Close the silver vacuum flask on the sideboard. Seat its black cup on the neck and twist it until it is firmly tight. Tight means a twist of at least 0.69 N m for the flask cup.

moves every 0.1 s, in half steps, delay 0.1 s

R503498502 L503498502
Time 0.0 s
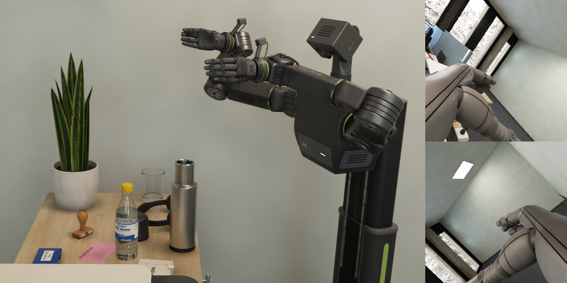C516 R490560733478492403404484523081t513490603i518589604m503590605r489590602l476588586e507614827 L499569648401509504506523597081t513510603i518411604m503411605r489410602l476412586e602588626

Lt500501500i500498500
Lt500507497i500492496m500495498r500498499
Lt500514493i500488493m500490494r500492496l499496497
Lt499517489i500483489m500483488r500486492l499491493
Lt499514489i500484489r500485490l498485486
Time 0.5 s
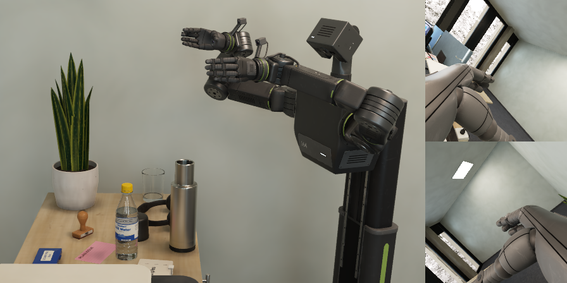C516 R490560734478492403404484523081t513490603i518589604m503590605r489590602l476588586e507614828 L499569648401509504506523597081t513520599i518404601m503404602r489405600l476411585e602588626

Li500488491m500491493l499487488
Lt501504496i500492493m500494496r500494495
Lt501502498i500498497r500495495
Li500497495l499497496
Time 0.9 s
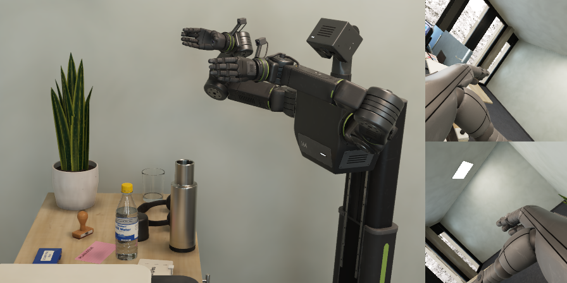C516 R490560734478492403404484523081t513490603i518589604m503590605r489590602l476588586e507614828 L499569648401509504506523597081t512531590i517392594m503391592r489392591l475398574e602588626

Lm500499499r500498498
Rt500498499i500503498m500501499 Ll499497496
Rt500491496i500510495m500507497r500504498l500501499
Rt499485491i500517489m500513492r500509495l499506496
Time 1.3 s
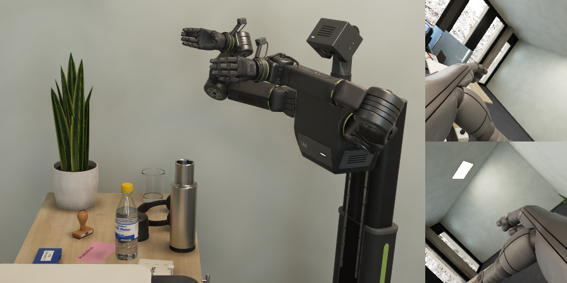C516 R490560734478492403404484523081t513488603i518590604m503590605r489590602l476588586e507614828 L499569648401509504506523597081t513531589i517390590m503389591r489389588l475397573e602588626

Rt499483488i500518487m500518488r500517489l499510492
Rt498488490m500512491r500517488l498516486
Rt498493494m500509493l499511489 Ll499498497
Rt500497497r500506495
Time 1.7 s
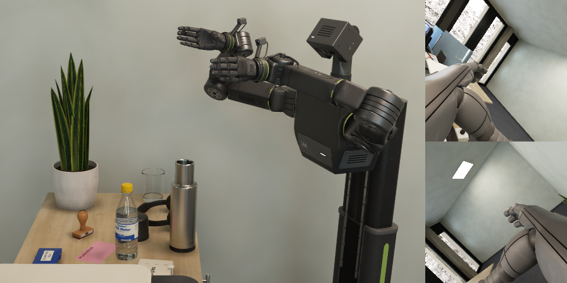C516 R490560734478492403404484523081t511471591i518609591m503608594r489608591l475599577e507614828 L499569648401509504506523597081t513531589i517390589m503389591r489389588l475397572e602588626

Rt502499499r500502498l499504496
R503502499t501500499 L502502501
R495514497505498503500t501500499l499503496 L503516507501502498500
R487532495515496506500 L506536517501506498500
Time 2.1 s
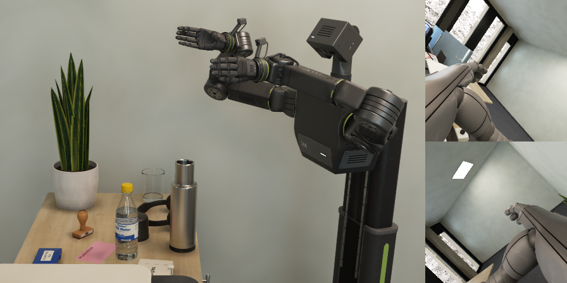C516 R490560733479492403404484523081t512469589i518610590m503611591r489611588l474604571e507614828 L499569648401509504506523597081t513531589i517390589m503389591r489389588l475397572e602588626

R474558489526492511500 L507566532501510494500
R463582485537488515500l500501499 L507594546502514492500e496524491
R451604480547484519500 L510616557503516488500e492528490
R445618479553482520500 L512632563503518488500e485534491
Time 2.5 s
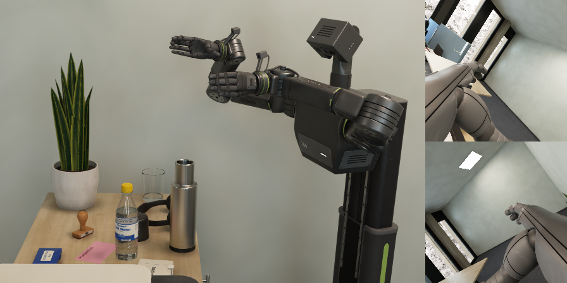C516 R485572731484507402404474514081t512469589i518610590m503611591r489611588l474606569e509618831 L500581654401513510512522597081t513531589i517390589m503389591r489389588l475396572e602591625

R442626477555482521500 L511638567504520486500e477540491
R441628474557482522500 L510640566504522486500e471542494
R442630472557480522500 L511642564504522486500
R442628472558480523500 L509644563504522486500e458570496
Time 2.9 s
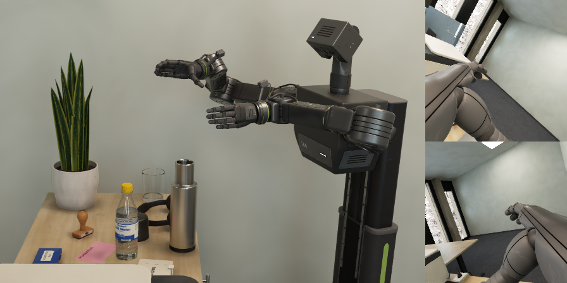C516 R475595727492538408408461492081t512469589i518610590m503611591r489611588l474606569e512621835 L501606666404520522525518595081t513531589i517390589m503389591r489389588l474396571e599597623

R443630471558480523500 L506644560504520486500e455588497
R443628471557482525500 L502646555504520486500e463600496
R443630471557482525500e482506475 L498648550504522486500e471612501
R446630470557482525500 L495648544505522487500e485624505
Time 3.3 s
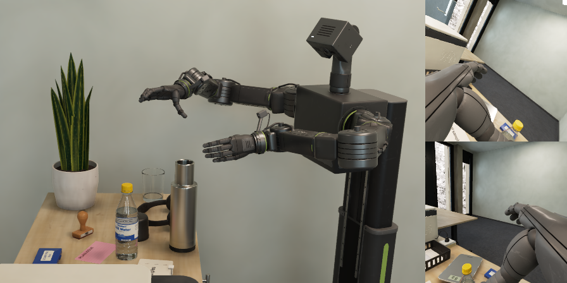C516 R464619722495566425417455467081t512469589i518610590m503611591r489611588l474606569e509623832 L502632677410527533538514591081t513531589i517390589m503389591r489389588l474396571e591611623

R446630470558482523500 L490642533504520489500e499630509
R448630469558482523500 L487630525504518489500e511622513
R452634471558482523500 L486606515502514492500e515598514
R458636473557482525500 L490576508501510494500e514568511
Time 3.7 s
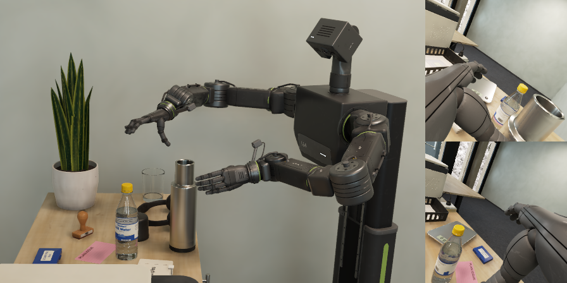C516 R454643717491587451428460443081t512469589i518610590m503611591r489611588l474606569e504623823 L500656683417532545549508587081t513531589i517390589m503389591r489389588l474396571e590633624

R467628478554482523500 L495544501500506496500e509538508
R475618483548484521500 Le505516503
R487592487539488516500
R495568492528492512500
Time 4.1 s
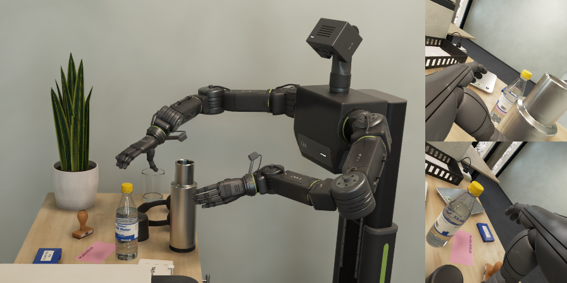C516 R447666714483596478440473425081t512469589i518610590m503611591r489611588l474606569e500626811 L498664684419534548553507585081t513531589i517390589m503389591r489389588l474395571e592642625

R499538497516496507500 L503498502
hold
hold
R503500502
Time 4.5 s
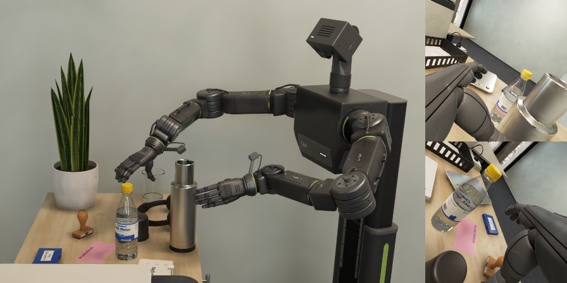C516 R447673714479597488443478421081t512469589i518610590m503611591r489611588l474606569e499628806 L499664684419534548553506585081t513531589i517390589m503389591r489389588l474395570e592642625

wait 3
L502498501
R503496502
hold
L503498502
R504498500
hold
hold
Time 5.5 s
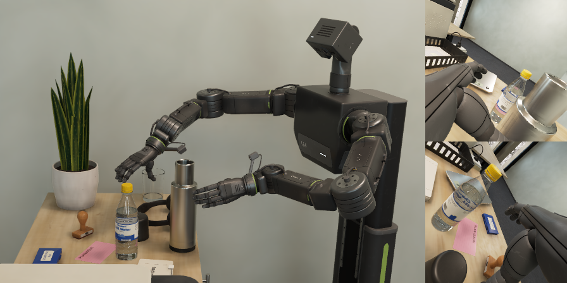C516 R447673714479597487443478421081t512469589i518610590m503611591r489611588l474606569e500628806 L499664684419534548553506585081t513531589i517390589m503389591r489389588l474395570e592642625

R503512499504500493500t500504505i500495504m500494504r500495504l501496505
R504526498508500486500t500510508i500489508m500489508r500489508l502491510
R505546496514500476500t500511509i500488509m500488509r500488509l502490510
R506562494517500471500i500489508m500489508r500488508l501490509
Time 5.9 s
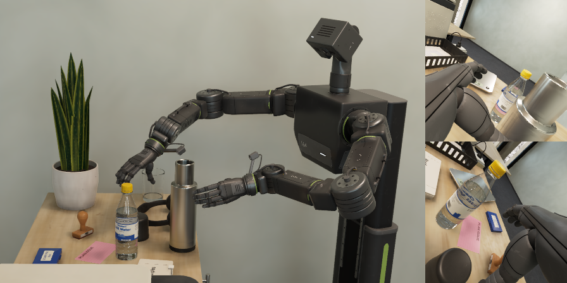C516 R447675714484598490442483420081t512475594i518603595m503603597r489604593l475600576e499628805 L499664684419534548553506585081t513531589i517390589m503389591r489389588l474395570e592642625

R505576496515500474500t500505503i500496503m500495503r500495503l501496504
R505584499511500481500t500503502i500496503m500496503r500496503l500497503
R504582500506500490500t500504502i500499500m500499500 L502498501
R504572500t500504502i500492503m500495502
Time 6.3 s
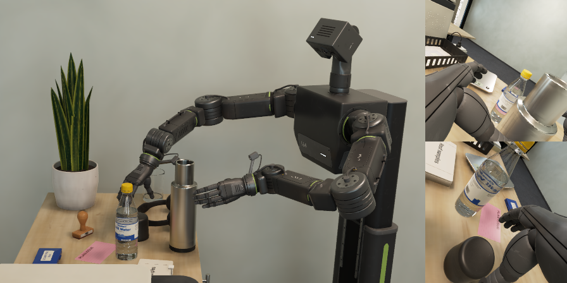C516 R448689713499600499441499420081t512482599i518596601m503596602r489596599l476593582e499632797 L499664684419534548553506585081t513531589i517390589m503389591r489389588l474395570e592642625

R504558500t500496497i500498500m500499500
R503544502t500501500
R502524501t500512503i500496501m500497500
Rt501529506i500487504m500492502
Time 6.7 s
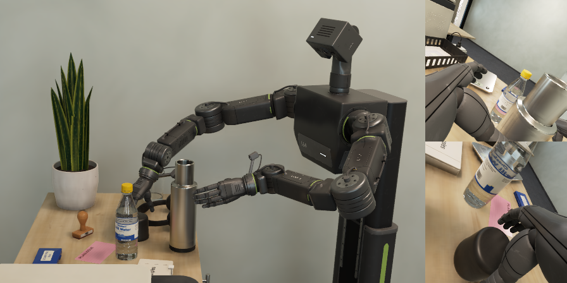C516 R448699713500600500441500420081t512483600i518592601m503594603r489595600l476592583e500637795 L499664684419534548553506585081t513531589i517390589m503389591r489389588l474395570e592642625

Rt502542502i499479504m500488502
Rt500490497i500506498m500504499
Rt500479496i500511497
Rt500475494i500512497m500508499
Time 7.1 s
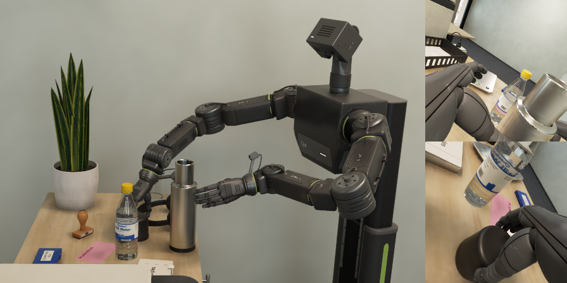C516 R448700713500600500440500420077t513499604i518587603m503590604r489595600l476592583e500638794 L499664684419534548553506585081t513531589i517390589m503389591r489389588l474395570e592642625

Rt500490497i500504499m500503500
R502500501t500505502i500495503m500496503r500494502l500493504 Lt500495505i500506505m500505504r500505504l502505505
Rt500511504i500491504m500494502 Lt500490508i500510508
Rt500510504m500494502r500494502 Li500505504m500505504r500505504l502505505
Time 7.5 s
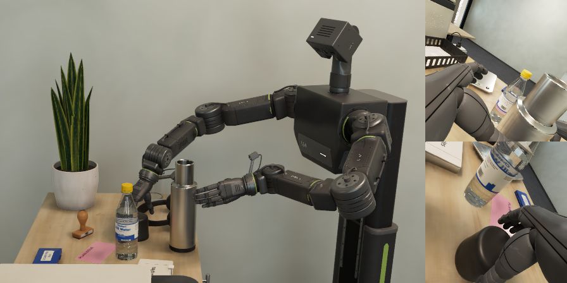C516 R448700713500600500440500420081t513486602i518592603m503593604r489592601l476588585e500638794 L499664684419534548553506585081t513529592i517393592m503392593r489391590l475398574e592642625

R503500502i500495502m500494501r500496501l500500501 Lt500499501i500505504m500505504r500505504l500502502
Ri500496501m500495500r500494500 Lt500502499m500505504r500505504
Rt500504501i500495501m500495500 Lt500502499m500504503
Rt500505500i500496500m500496500r500495500 Lt500498501
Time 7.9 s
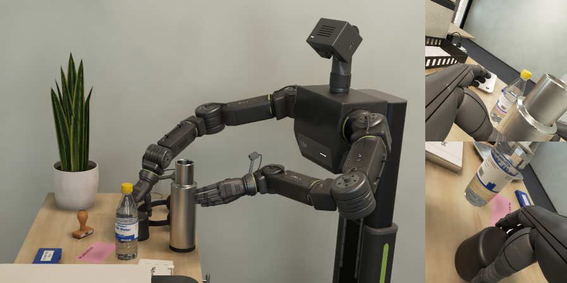C516 R448700713500600500440500420079t513493604i518585606m503585605r490585602l476587586e500638794 L499664684419534548553506585081t513525595i517399597m503398598r489398595l476403579e592642625

R502498501i500496500m500495500r500495500l501499501 Li500502501l500499499
Rt500503500i500497500m500495500r500495500 Lt500491504i500506502m500504501
Rt500498500i500496500m500501500r500495500 Lt500499500i500501500m500501500
Rm500501500r500495500l500496502 Li500498499m500499500
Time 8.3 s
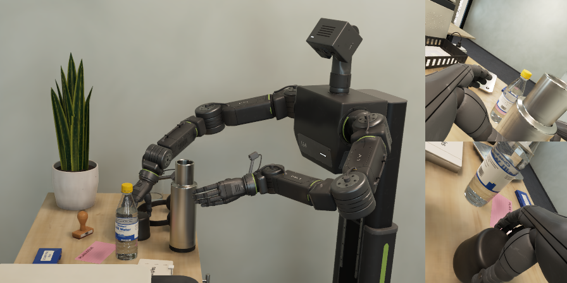C516 R448701713500600500440500420071t513497604i517580606m503581605r490579602l477585587e500638794 L499664684419534548553506585081t513520598i517403599m503401599r489399596l477403579e592642625

Ri500497500r500499500l500496502 Lt500503499
R503486502500496500500i500497500l500496502 Lm500499500
R503468502500488500500t500501500i500497500l500495502e494480499
R504436500500476500500t500509502m500498500r500499500
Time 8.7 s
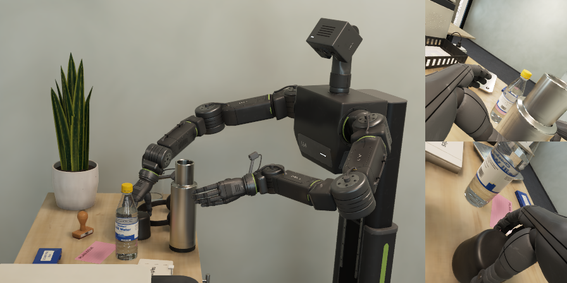C516 R448699713500600500442500419073t513494604i517577606m503583605r490577602l477580590e500638794 L499664684419534548553506585081t513522597i517400598m503399599r489399596l477403579e592642625

R508404498500462500500t501530501i500488500m500492500r500496500
R514376497500452500500t502547496i500478499m500487500r500494500
R519360495500446500500t503550492i499472497m500487499r500492500
R523352493500444500500t502548491i499471497m501486499l500499500
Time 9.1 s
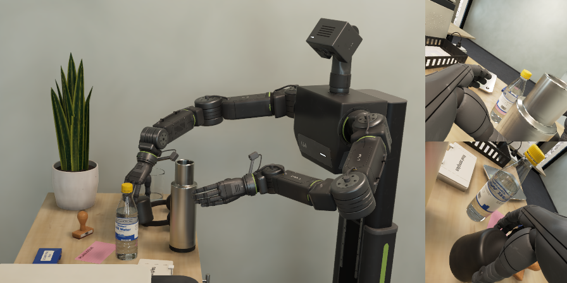C516 R450683713500600500461500408067t513500606i518578605m503581605r489576602l477577591e499632796 L499664684419534548553506585081t513522597i517400598m503399599r489399596l477403579e592642625

R524350491500442500500m501485499r501492500
R527348490500442500500e493438461
R528348489500442500500e497432447
R532350489501440498500e505416440 L498500508
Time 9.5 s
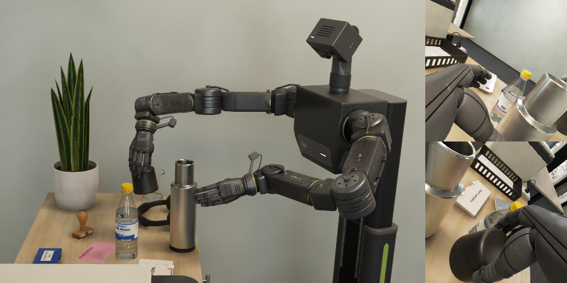C516 R453657711499600500495500400066t514500606i518577605m503581605r489576602l477576591e498623793 L499664684419534548553506585081t513522597i517400598m503399599r489399596l477403579e592642625

R539354486501440498500e511400430 L489504522e481526517
R558370476499442497500e519394437 L477510535e472544528
R587398463498442499500e523402449 L467514541e464554537
R608440455500444500500e524422463 L463516539e465552540
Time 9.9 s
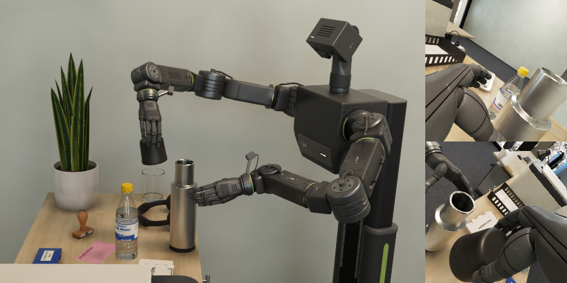C516 R461633707500600500530500405066t514500606i518577605m503581605r489576602l477576591e499607784 L496665688419534548553506585081t513522597i517400598m503399599r489399596l477403579e590645627

R619480452500446500500e517454471 L463516531e473550538
R609506458501454498500 L467512524e477542535
R586514465501464498500t500547491 L473512519e483534529
R555512477500478500500 L480508514e487524522
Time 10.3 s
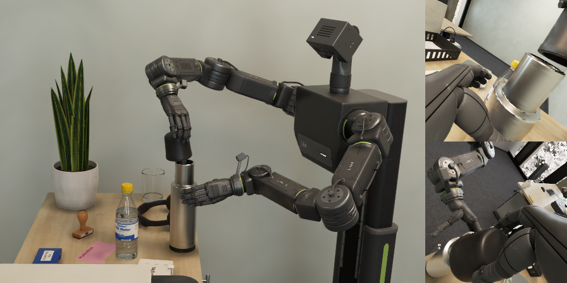C516 R480629699500600500558500419066t514500606i518577605m503581605r489576602l477576591e502596779 L489668693419534548553506585081t513522597i517400598m503399599r489399596l477403579e585654634

R529506490500488500500 L489506510
hold
R506500501
hold
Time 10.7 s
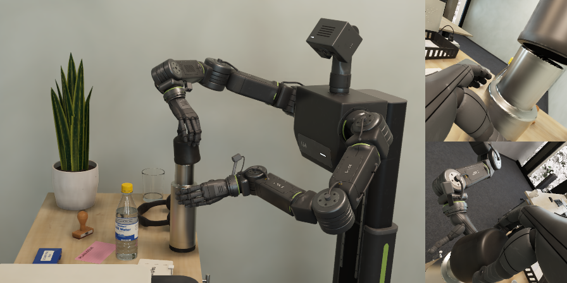C516 R485630697500600500564500423066t513500605i518577605m503581605r489576602l477576591e503596778 L487669694419534548553506585081t513522597i517400598m503399599r489399596l477403579e583657637

L502498501
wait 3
R503502502
hold
hold
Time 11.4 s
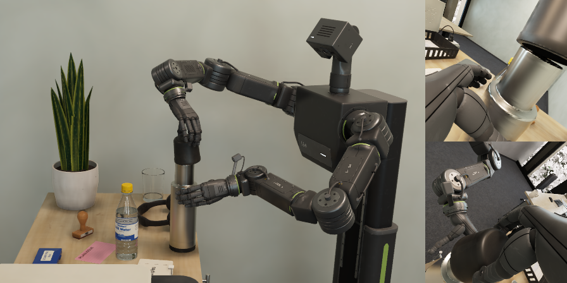C516 R485630697500600500564500423066t513500605i518577606m503580605r489576602l477576591e502597778 L487669694419534548553506585081t513522597i517400598m503399599r489399596l477403579e583657636

hold
R501500503497500501500 L499500502
R502500504493500508500 L496500502e499508506
R504502505488500512500 L495502504e500516512
R506500506486500515500 L494502506e502520513
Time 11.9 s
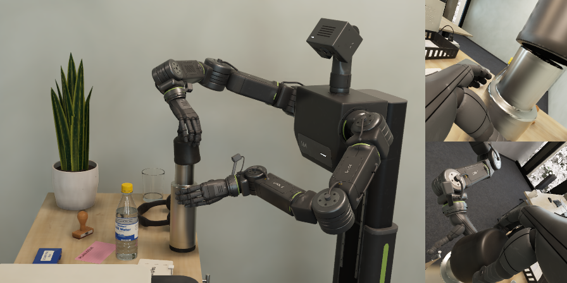C516 R485631697498600498564500423066t513500605i518577606m503580605r489576602l477576591e502597779 L487669694419534548553506585081t513522597i517400598m503399599r489399596l477403579e583657637

R507502504487500513500 L492502505e499518513
R505506503 L492502505e499518513
R503510502 L493502503e499516513
R502512501 L493502503e499518513
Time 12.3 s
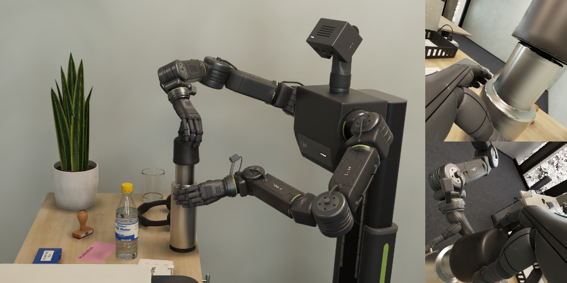C516 R485631697491599491564499423066t513500605i518577606m503580605r489576602l477576591e502596784 L485670695419534548553506585081t513522597i517400598m503399599r489399596l477403579e583661639

R502512501 L492502505e497514512
R502512501t501546492i498470497 L492502505
R503512502 L492502505
R503512502 L492502505
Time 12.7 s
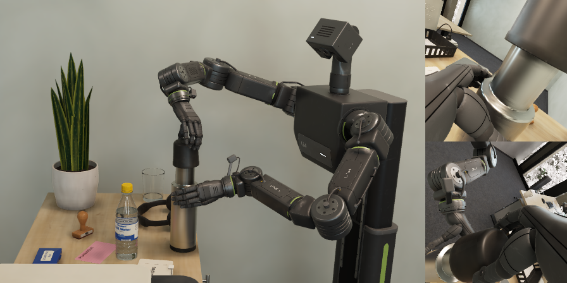C516 R485634697490599491564499423066t513500605i518577606m503580605r489576602l477576591e501597785 L483671695419534548553506585081t513522597i517400598m503399599r489399596l477403579e583663641

R504512500 L495502504
R502512501
R502512501
R502512501 L502500501
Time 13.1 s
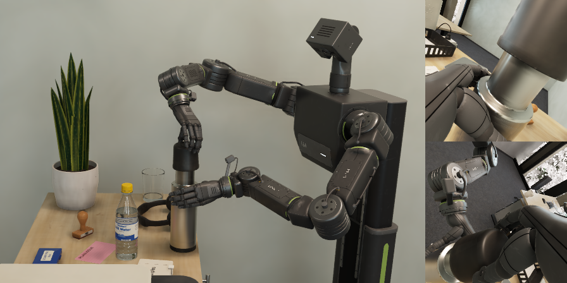C516 R485636697490599491564499423066t513500605i517577606m503580605r489576602l477576591e501599785 L482671696419534548553506585081t513522597i517400598m503399599r489399596l477403579e582664642

R503512502
R503512502
R503512502
R502512501
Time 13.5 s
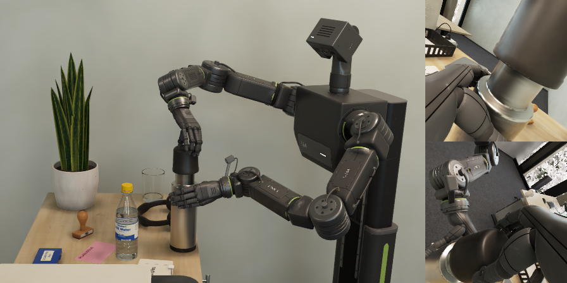C516 R485638697490599491564499423066t513500605i517577606m503580605r489576602l477576591e500600785 L482671696419534548553506585081t513522597i517400598m503399599r489399596l477403579e582664642

R502512501
R502512501
R503512502
R503512502
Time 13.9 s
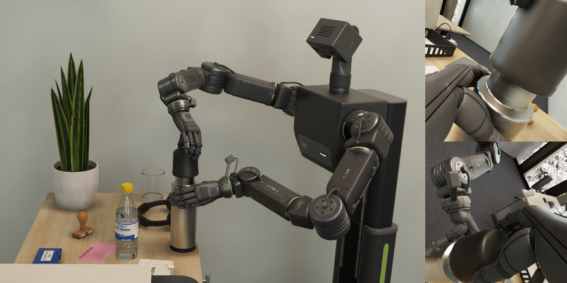C516 R485641697490599491564499423066t513500605i517577606m503580605r489576602l477576591e500601785 L482671696419534548553506585081t513522597i517400598m503399599r489399596l477403579e582664642

R503512502
R502512501
R502512501
R502512501
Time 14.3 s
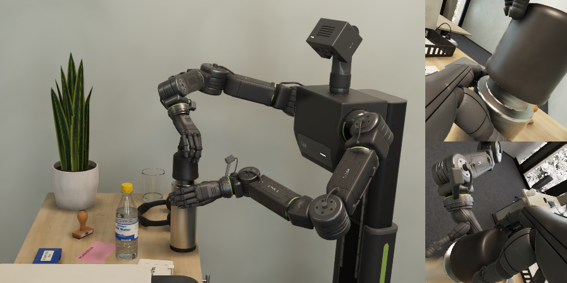C516 R485643697490599491564499423066t513500605i517577606m503580605r489576602l477576591e500602786 L482671696419534548553506585081t513522597i517400598m503399599r489399596l477403579e582664642

R503512502
R503512502
R502512501
R502514501
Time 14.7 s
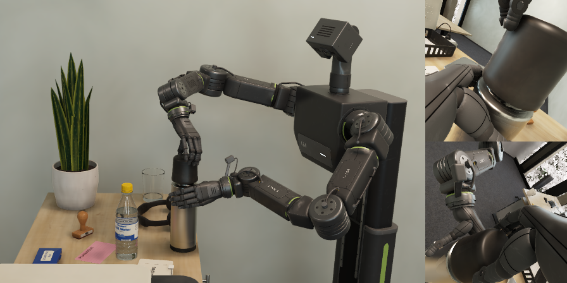C516 R485645697490599491564499423066t513500605i517577606m503580605r489576602l477576591e500603786 L482671696419534548553506585081t513522597i517400598m503399599r489399596l477403579e582664642

R502500501
R500498500
hold
hold
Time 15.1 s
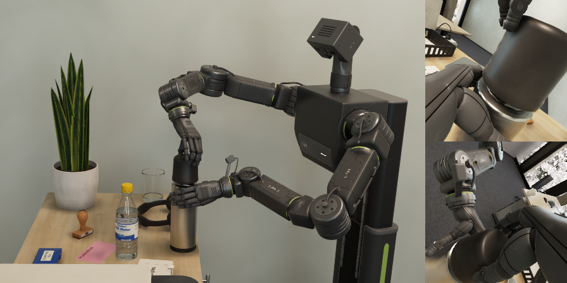C516 R485645697490599491564499423066t512499605i517577606m503580605r489576602l477576591e500604786 L482671696419534548553506585081t513522597i517400598m503399599r489399596l477403579e582664642

hold
hold
R502500501500502500500 Lt500499501i500501501m500502501r500502501l500502501
R502502501500506500500 Lt500495503i500505503m500505503r500505503l500505504
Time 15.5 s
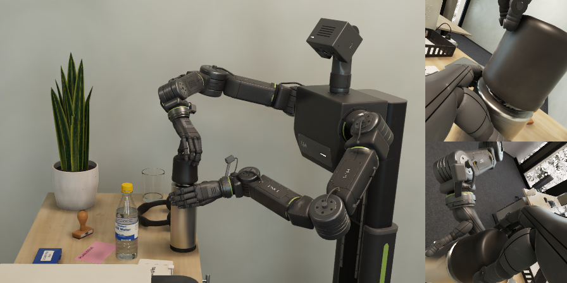C516 R485645697490599491564499423066t512499605i517577606m503580605r489576602l477576591e500604786 L482671696419534548553506585081t513522597i517400598m503399599r489399596l477403579e582664642

R503502499500510500500 Lm500505503r500505503l500505504
R503502499500514500500 Lt500496502i500505503m500505503r500505503l499507505
R503500499500530500500 Li500504503m500505503r500504503l500507504
R504502498500552500500 Lt500498501i500504503m500505503r500504503l500505503
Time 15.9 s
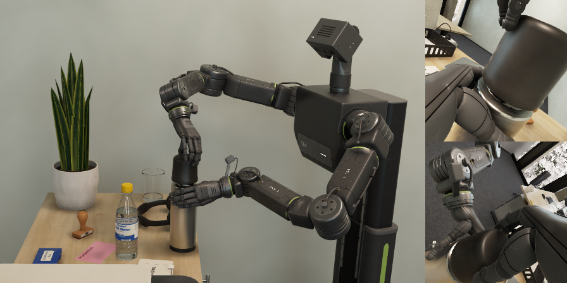C516 R485645697490599491560499420066t512499605i517577606m503580605r489576602l477576591e500603787 L482671696419534548553506585081t513517600i517405601m503404602r490404599l477410584e582664642

R506502494500582500500e517440526 Lt500497501i500506503m500505502r500505503
R507502492500604500500e532404512 Lt500494503i500507503m500505501r500506502l500499500
R505502491500618500500e552374482 Li500506502m500505500r500507501
R503502490500622500500 Lt500495502i501500500m500505500r500505500l500501501
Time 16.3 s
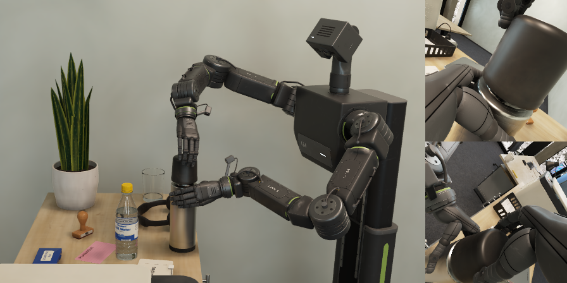C516 R485645696487599497521500402066t512499605i517577606m503580605r489576602l477576591e502594791 L482671696419534548553506585081t513514602i517410604m503411605r490410602l477415587e582664642

R499502490500622500500e567394430 Lt500495502m500506501r500504500l500504502
R496502491500624500500e544444426 Lt500499500m500506500r500504500
R493504491500624500500e517494429 Lt500501500m500506501r500504500
R492502493499626502500e498526425 Lm500505500r500504500l500502501
